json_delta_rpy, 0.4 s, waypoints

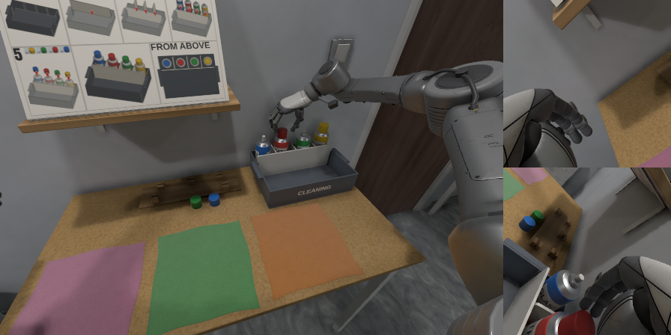R 775 -323 188, 26 1 -97, 20 98 6, 48, tips 13 19 134, 24 83 136, 6 83 135, -12 83 132. L 489 397 249, -3 14 -99, -99 -15 1, 69, tips 12 -8 134, 25 -93 135, 6 -93 135, -11 -94 131. Base. Head -15 38. Camera 139 -22 546, 76 -20 -62, -26 -97 0

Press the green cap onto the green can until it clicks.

{"right": {"position": {"x": -30.9, "y": 17.2, "z": 28.1}, "rotation": {"roll": -1.0, "pitch": 0.2, "yaw": -0.5}, "grip": 0.50, "thumb": {"thumb_x": -0.1, "thumb_y": -2.4, "thumb_z": 0.0}, "index": {"index_x": 0.0, "index_y": 2.5, "index_z": 0.0}, "middle": {"middle_x": 0.0, "middle_y": 2.6, "middle_z": 0.0}, "ring": {"ring_x": 0.0, "ring_y": 2.5, "ring_z": 0.0}}, "left": {"position": {"x": -0.3, "y": 0.1, "z": 0.1}, "rotation": {"roll": -0.1, "pitch": 0.0, "yaw": 0.0}, "grip": 0.67, "thumb": {"thumb_x": 0.2, "thumb_y": 0.5, "thumb_z": 0.0}, "index": {"index_x": 0.0, "index_y": 0.2, "index_z": 0.0}, "middle": {"middle_x": 0.0, "middle_y": 0.4, "middle_z": 0.0}, "ring": {"ring_x": 0.0, "ring_y": 0.1, "ring_z": 0.0}}, "base": {"forward": 0.0, "left": -0.2, "turn_left": 0.0}}
